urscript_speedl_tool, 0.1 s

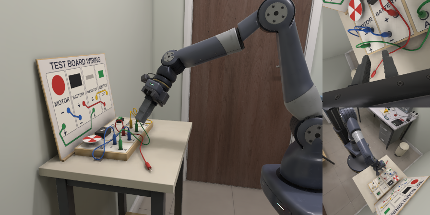R -65 243 768, -49 79 -36, 29 54 79, 26. Base. Camera 349, 0 26 97, 100 -1 0

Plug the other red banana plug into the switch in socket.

speedl(in_tool([-0.052, -0.057, 0.013, 0.15, -0.74, 0.78]), a=5)
rq_move(196)
set_base([0.000, 0.000, 0.00])
